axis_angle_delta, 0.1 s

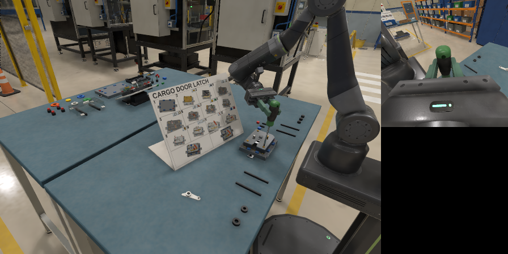R 314 149 207, -78 58 -24, 60 80 0, 32. Base. Camera 141 887 553, 51 -69 -52, -80 -60 2

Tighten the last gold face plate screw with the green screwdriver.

position: 0.0 -0.1 -0.3; rotation: 0.01 0.01 -1.00 6.9; gripper: 0.0
base: 0.0 0.0 0.0
